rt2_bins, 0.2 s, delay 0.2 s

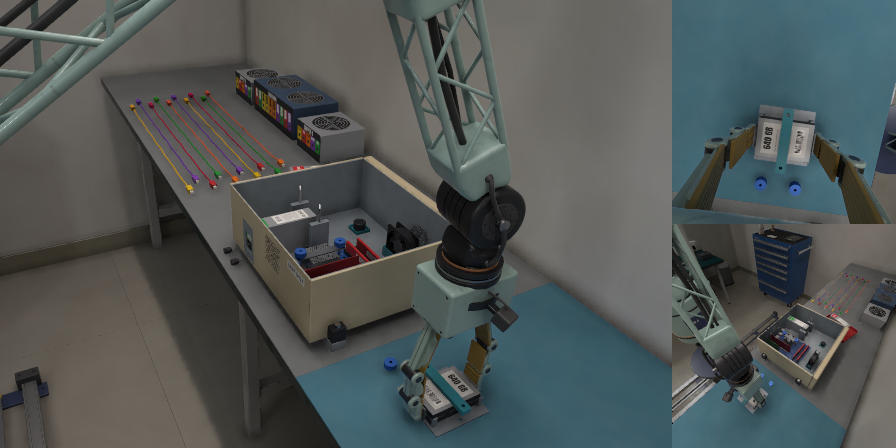R 772 -98 822, 1 0 -100, -100 0 -1, 106. Base. Camera 282 -554 1512, 44 73 -52, 87 -49 5

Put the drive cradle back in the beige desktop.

0 128 128 129 128 128 128 113 128 128 128
